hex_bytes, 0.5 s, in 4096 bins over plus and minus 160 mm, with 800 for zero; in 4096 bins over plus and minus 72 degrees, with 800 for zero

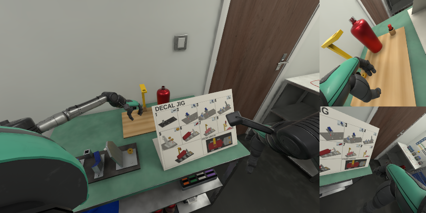R 265 348 225, 0 100 0, 50 0 87, 96, tips 15 -12 123, 21 106 124, 4 106 125, -13 107 122, -28 104 102. L -157 506 587, 5 100 5, -66 7 -75, 42, tips 15 -18 124, 24 -75 125, 6 -75 125, -10 -40 66, -21 -39 59. Base. Head 30 34. Camera 584, -1 60 80, 100 2 0

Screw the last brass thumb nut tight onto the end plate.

80080080080080080000080080080080080080080080080080080080080080080065E5ED8708097D25F0911800800800800800800800800800800800800800800800800800800800800
